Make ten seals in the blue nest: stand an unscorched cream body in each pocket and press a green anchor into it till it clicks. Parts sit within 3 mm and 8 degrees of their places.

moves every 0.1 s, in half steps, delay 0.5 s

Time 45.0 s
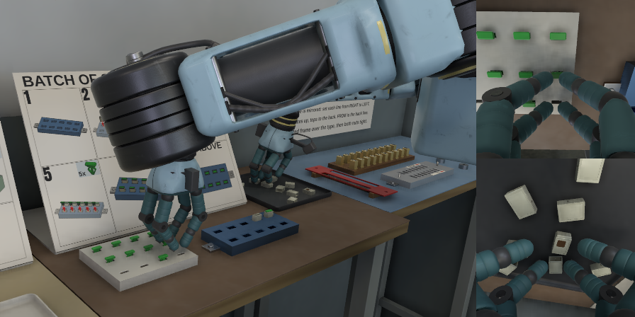C516 R524593539482598510454500411037t519474611i519527611m481517631r481483631e609525530 L482588441500600500572500569005t519511631i519490631m481490631r481510631e485523366

hold
L502502499
hold
hold
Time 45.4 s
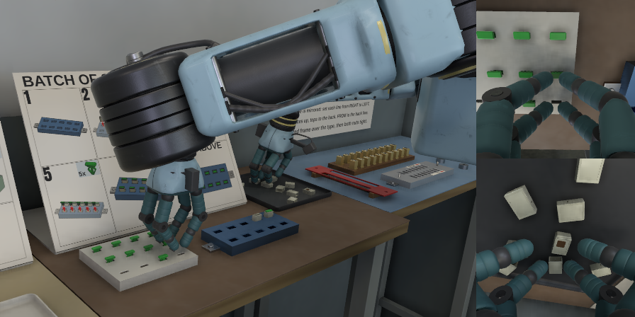C516 R524593539482598510454500411037t519474611i519527611m481517631r481483631e609525530 L482588441500600500572500569005t519511631i519490631m481490631r481510631e485523365

hold
hold
Rm500496501r500504501
Rm500491497r500509497 Lt500499500
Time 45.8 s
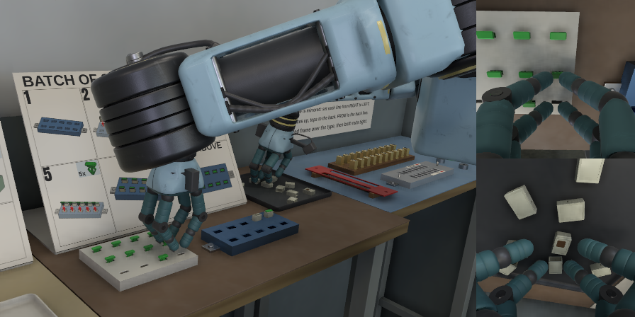C516 R524593539482598510454500411037t519474611i519527611m481517631r481483631e609525530 L482588441500600500572500569005t519511631i519490631m481490631r481510631e485523366

Rm500491497r500509497
Rm500491497r500509497
Rm500491496r500509496
Rm500491496r500509496
